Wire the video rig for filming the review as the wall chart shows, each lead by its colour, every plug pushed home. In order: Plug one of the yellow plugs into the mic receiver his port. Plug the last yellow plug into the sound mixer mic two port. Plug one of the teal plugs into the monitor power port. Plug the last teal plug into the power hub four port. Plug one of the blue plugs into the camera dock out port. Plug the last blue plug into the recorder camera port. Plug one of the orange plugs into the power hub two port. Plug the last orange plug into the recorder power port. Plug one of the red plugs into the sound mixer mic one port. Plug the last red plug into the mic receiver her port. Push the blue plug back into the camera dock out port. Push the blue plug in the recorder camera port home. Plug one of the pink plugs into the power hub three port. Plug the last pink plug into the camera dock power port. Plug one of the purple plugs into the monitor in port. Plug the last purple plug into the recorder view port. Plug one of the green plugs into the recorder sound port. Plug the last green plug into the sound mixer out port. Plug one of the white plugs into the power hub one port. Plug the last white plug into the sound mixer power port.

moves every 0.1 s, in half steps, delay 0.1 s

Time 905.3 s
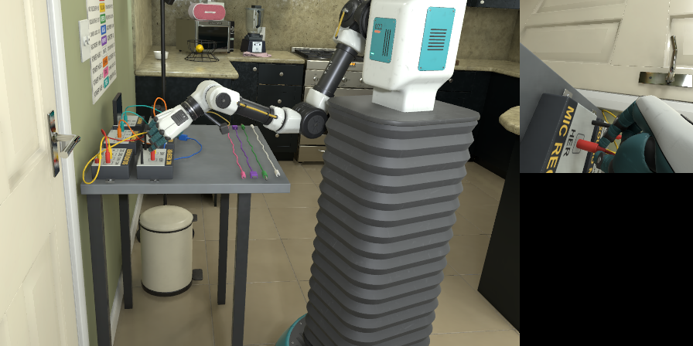C520 R428604573433569525469504405000t515536624i516557625m506544567r490541562l479540556e540586605

R503498498i499509500m500500505r500500502l500500502
Rt500498500i500503500
Ri500499501r500500502
R502494499r500500502l500500501
Ri500499500
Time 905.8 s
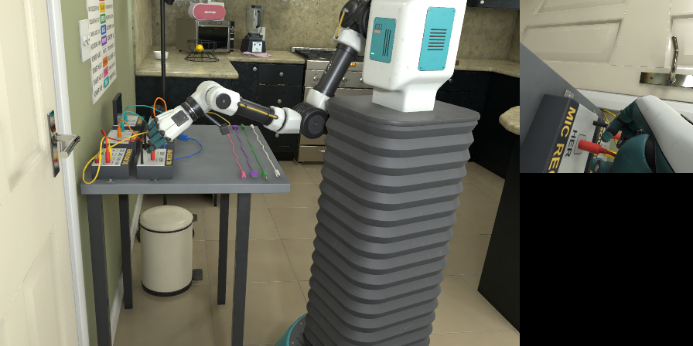C520 R428605573433570525469504405011t515529624i515566626m507544574r490540565l478540559e540586605

R508488497
R518474494
R524454492
R520436493
R512418493
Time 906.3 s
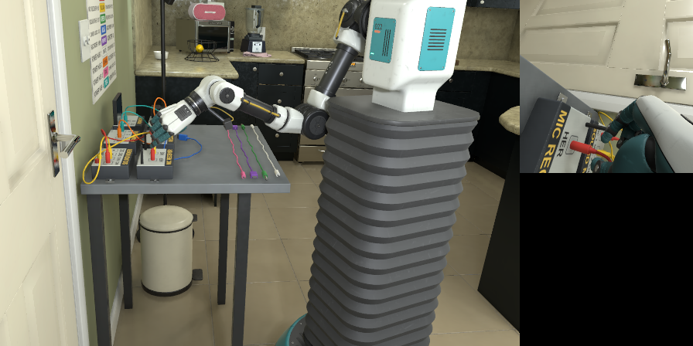C520 R431599572433569525469504405011t515529624i515565625m507544574r490540566l478539559e541586604

R505402496
R503392500
R500386507
R497388520500496500500
R492392536497492500500
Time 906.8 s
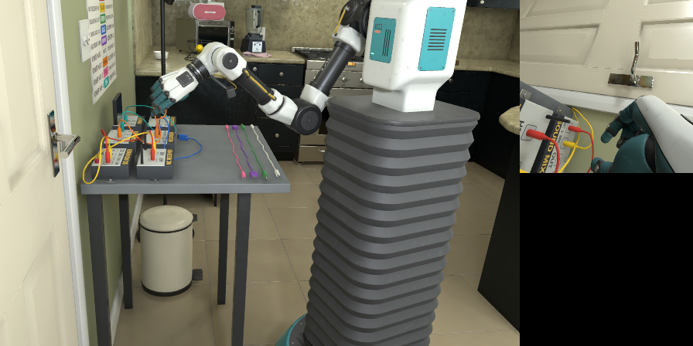C520 R431575573432569525469504405011t515529624i515565625m507544574r490540566l478539559e534582600

R489408551496490501500
R487424560496488501500
R488442557497488500500
R491458544497490500500
R495472529497494500500
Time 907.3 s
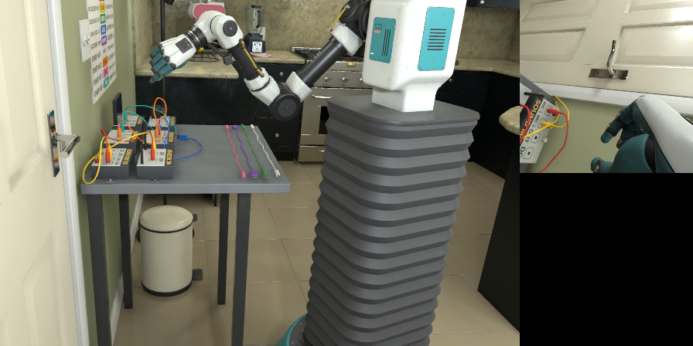C520 R428556585430570517478502402011t515529624i515565625m507544574r490540566l478539559e520575617

hold
R501492502
R503496498
hold
hold
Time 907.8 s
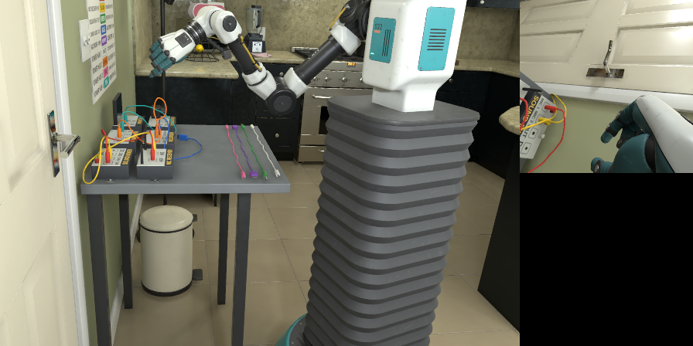C520 R427554588430570515480501402011t515529624i515565625m507544574r490540566l478539559e517572624

hold
hold
R503498500
hold
hold
R503496498
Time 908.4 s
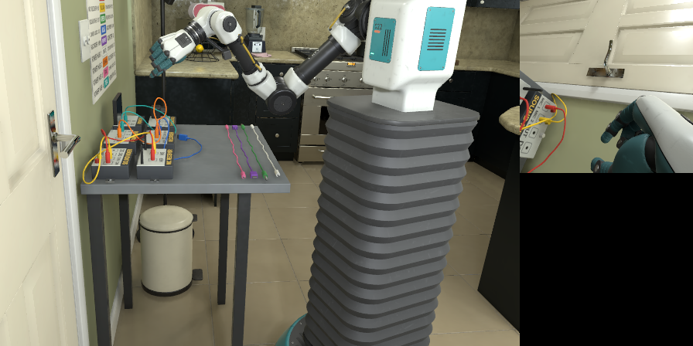C520 R427554588430570515480501402011t515529624i515565625m507544574r490540566l478539559e517572624

hold
B500500499
B500500490
B500501474
B500501456
B499501443
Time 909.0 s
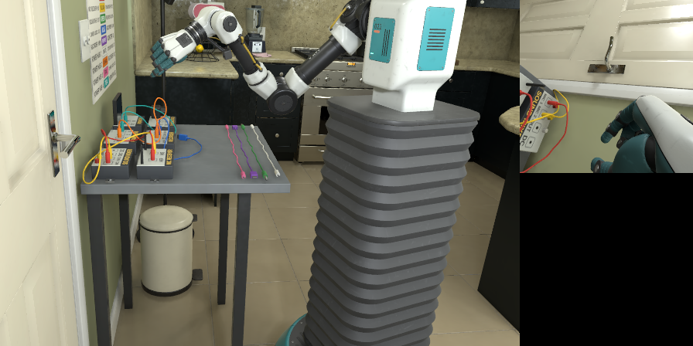C520 R428554593431570517476501403011t515529624i515565625m507544574r490540566l478539559e519572627

B499501435
B499502436
B500502443
B500501456
B500500473
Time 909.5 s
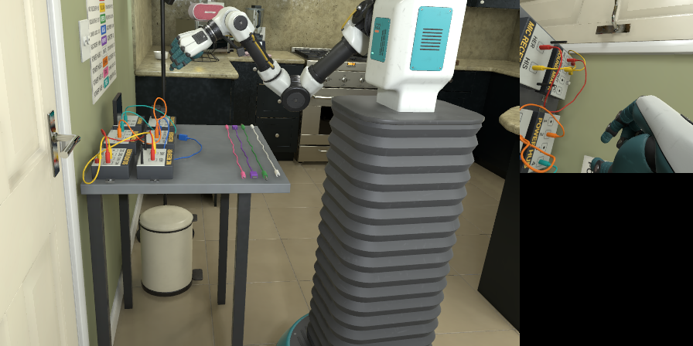C520 R436554628436570531456500410011t515529624i515565625m507544574r490540566l478539559e532572641

hold
hold
hold
hold
hold
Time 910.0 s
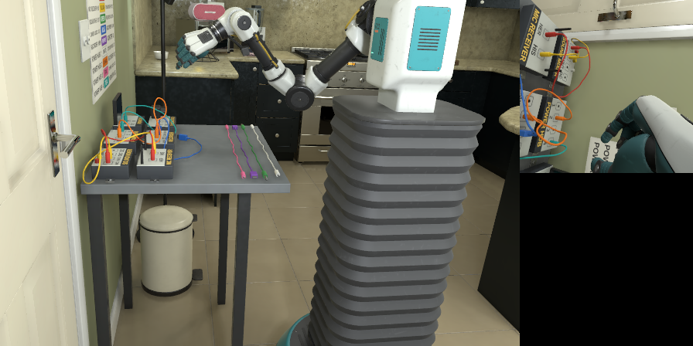C520 R438554636438570534452501412011t515529624i515565625m507544574r490540566l478539559e535572644

hold
hold
R503510518498496501500
R505526539498492501500
R507542565496490501500
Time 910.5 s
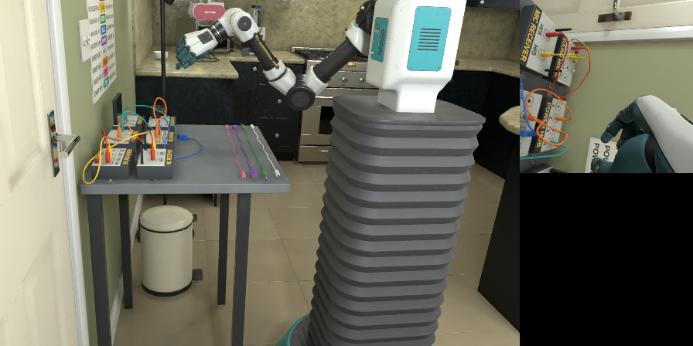C520 R438557639436570533454500411011t515529624i515565625m507544574r490540566l478539559e538572651

R508550574494488502500
R509562578494486502500
R507574575496486501500
R505582564496488501500
R503588548497490502500
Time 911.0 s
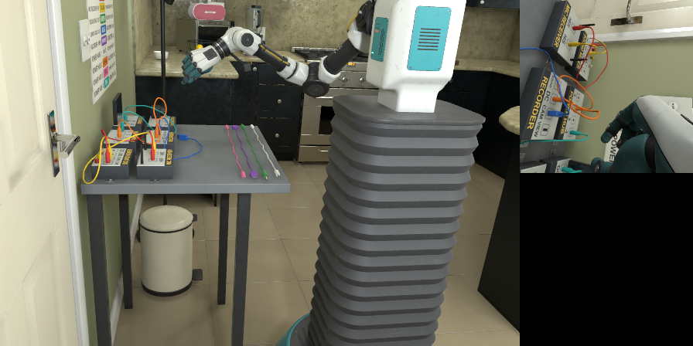C520 R439572655433571524463496407011t515529624i515565625m507544574r490540566l478539559e551565673

R504592532
R502596519498496501500
R502596506
R502594499
R503588498
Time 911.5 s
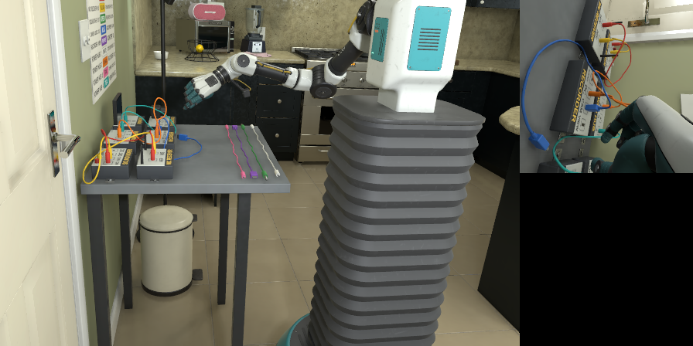C520 R439595662432570519467494406011t515529624i515565625m507544574r490540566l478539559e557566675

R503582498
R502564499
R500548497
R500524497
hold
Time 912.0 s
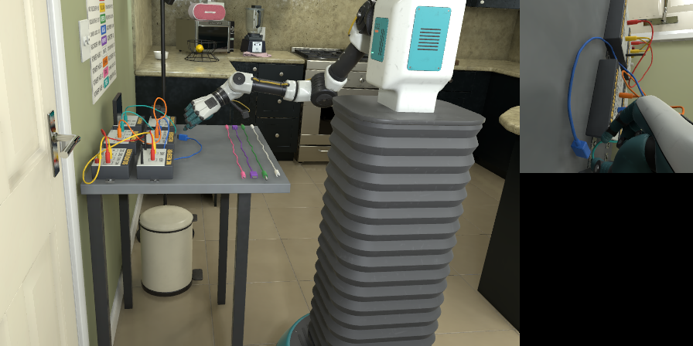C520 R439613662432570519467494406011t515529624i515565625m507544574r490540566l478539559e558573668

hold
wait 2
R497504500
R494512502
R491518502
R491516502
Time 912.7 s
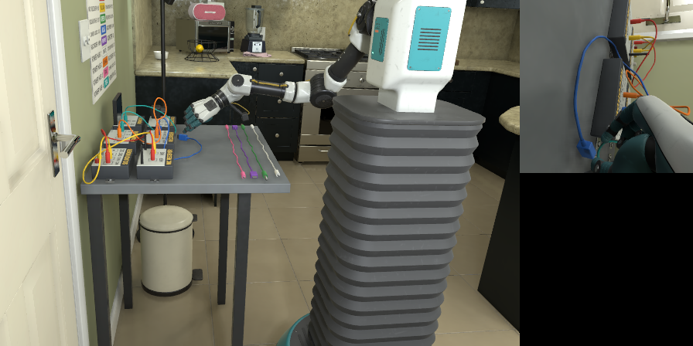C520 R439615662432570519467494406011t515529624i515565625m507544574r490540566l478539559e556573666

R496514501
R498510501
R502508499
R500506497
R502504496
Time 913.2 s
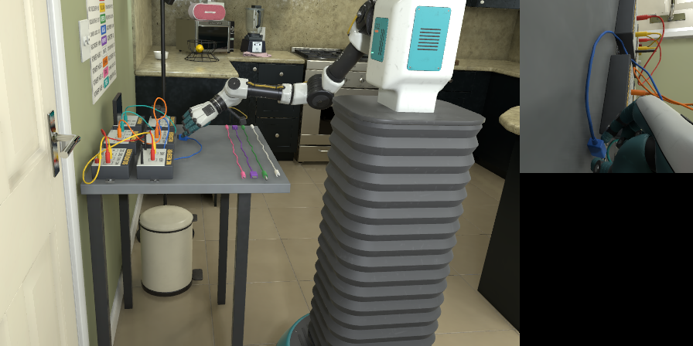C520 R437619663432570519467494406011t515529624i515565625m507544574r490540566l478539559e554574665

R502500499
hold
hold
hold
R500498497t500505500i500495500
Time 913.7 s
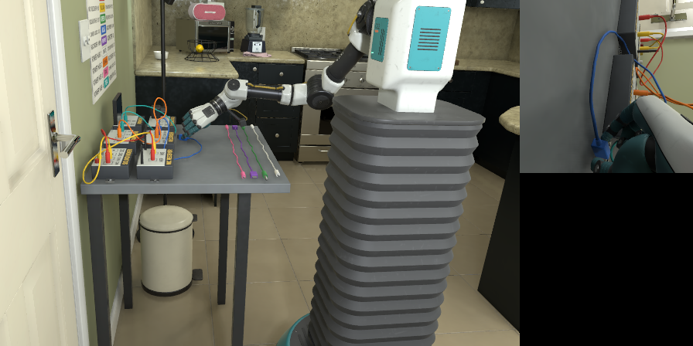C520 R437620663432570519467494406011t515529624i515565625m507544574r490540566l478539559e554574664

hold
R501498494i500495500
Rt500504500i501495500
Rt500504500i501495500
Rt500501499i500498499
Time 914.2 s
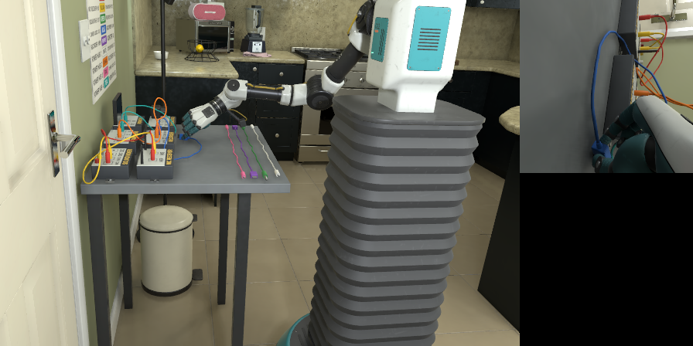C520 R437620662432570519467494406004t515534624i516560626m507544574r490540566l478539559e554574664

R503494500t502511496i502488495m500499499r500500499l501500499
R502490499t503522491i504478490m500500497r500500497l501500497
R502486499t503529488i505473487
R500482497m500500497r500500497
R502478499t504527488m500500497r500500497l500500498
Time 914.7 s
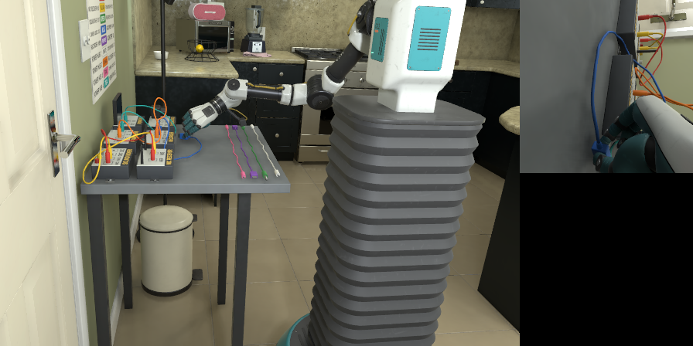C520 R437619662432570519467494406000t515536624i516557625m507544571r490540563l479540557e554574664

R503478498m500500497l500500498
R503484498m500500497r500500497l500501498
hold
Rm500500497r500501497l500501498
hold
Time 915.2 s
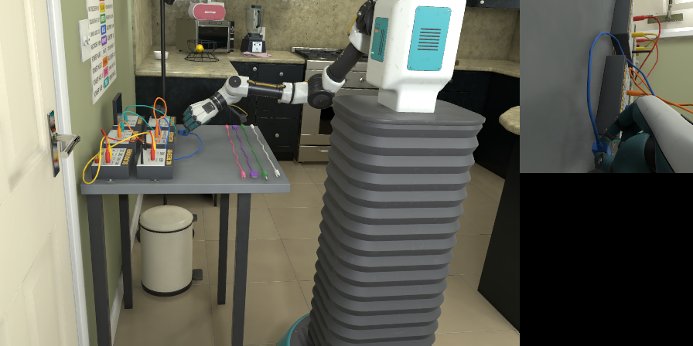C520 R437616662432570519467494406000t514537623i517558625m507544566r490541558l479541553e555573665

Rt506525488m500500497l500501498
R502488499499504498500r499501499l500501498
R499472498495510496500
R496452501490516493500m500501499r500501499
R494438502486522491500
R494426502483528488500
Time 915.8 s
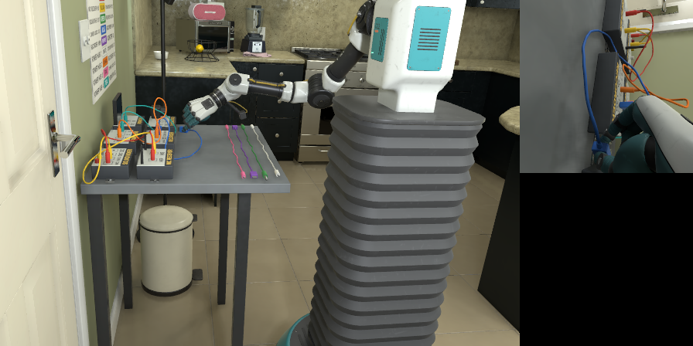C520 R437612663435573521462492408000t515537623i517558625m507544563r490542557l478542551e555573666

R494422502480530487500
R492418503479532486500
R492424506479532486500
R489430506480534487500
R489444506479534488500
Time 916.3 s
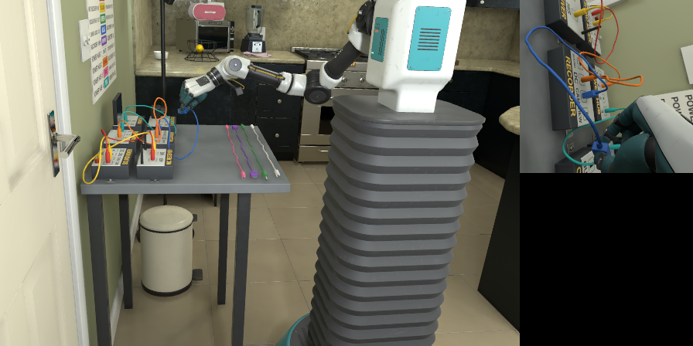C520 R435594664449583522439483423000t515537623i517558625m507545563r490542556l478542551e551570668

R488458507479534488500
R487472510479532488500
R487482510480532490500t507525489r499501499
R487486510480534493500
R487490510478534494500
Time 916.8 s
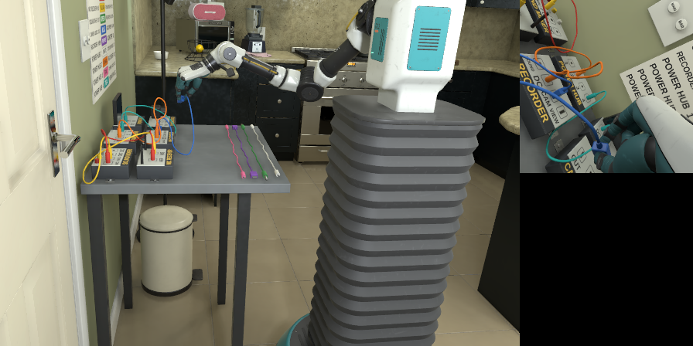C520 R432586666464591519418478447000t515537623i517558625m507545563r490542556l478542551e545568665

R490492510478534494500
R490492510479534496500
R492492509479534496500
R490492507480534497500
R492492509480534497500
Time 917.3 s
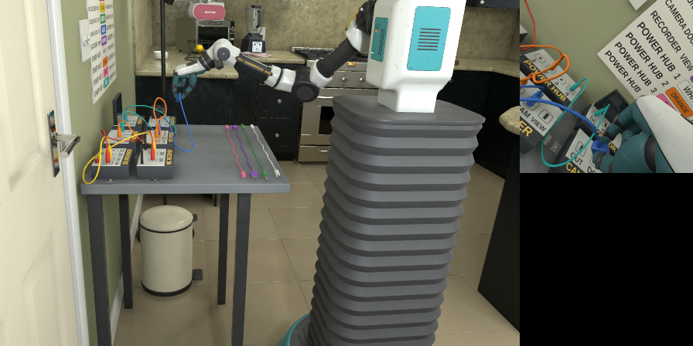C520 R430585669473596510406475477000t517537623i517558625m507545563r490543556l478542551e541568662

R493492508479536498500
R493492508479536498500
R493492508480534500500
R492492509480534500500
R492492509478534501500
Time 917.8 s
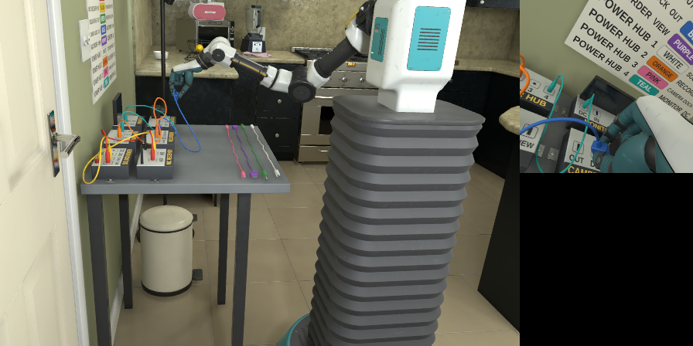C520 R427584671476597500403476511000t517537623i517558625m507545563r490543556l478542551e538567658

R493492508480536503500
R496494508480536503500
R496494508480534503500
R493492508481534504500
R493492508481536504500
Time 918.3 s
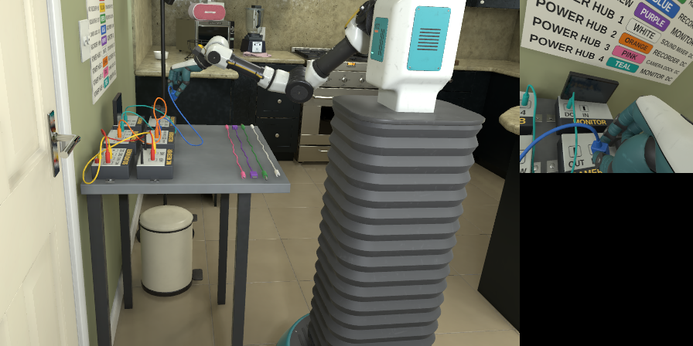C520 R425583673473596490412480543000t517537623i517558625m507545563r490543556l478542551e536567655

R493494508481536504500
R493494508480536507500
R495494506482534509500
R495492506482534509500
R496494508482534509500
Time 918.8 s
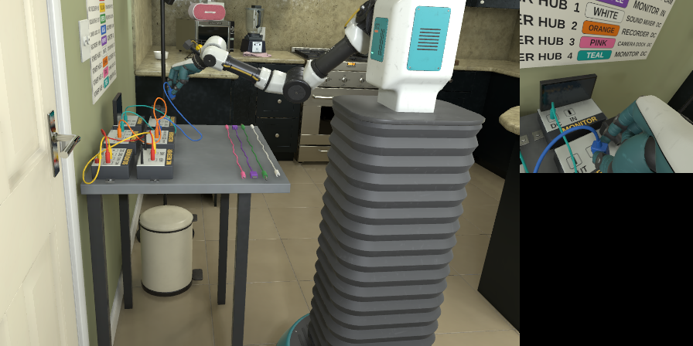C520 R422583675464592483430485570000t517537623i517558625m507545563r490543556l478542551e533567652

R496498508483534510500
R496502505484534512500
R496508505484532512500
R496514505484532512500
R496518505485532514500
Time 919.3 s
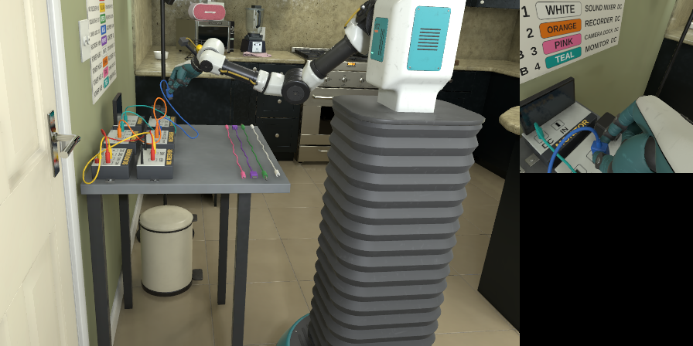C520 R420583677451585482454492589000t517537623i517558625m507545563r490543556l478542551e532568649

R495522504486530515500
R498528504488528514500
R496530505488528514500
R498528504487528512500t504525489i505473486
R497526502490522510500
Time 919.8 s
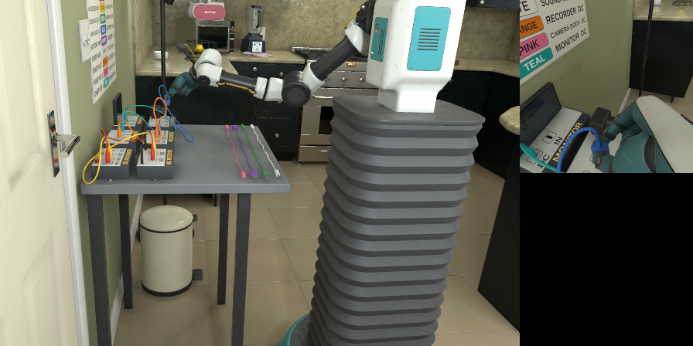C520 R418590679437577487479500598000t517537623i517558625m507545563r490543556l478542551e532569645

R498524501493514508500
R500526500496508505500
R503530498
R502532496
R498528491
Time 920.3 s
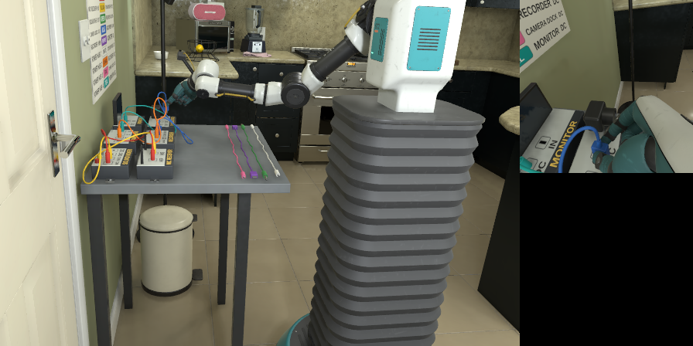C520 R417597680431572490490505599000t517536623i516557625m507545563r490543556l478542551e531570642

R492520486
R487508480
R484498475
R484496475
R488496481
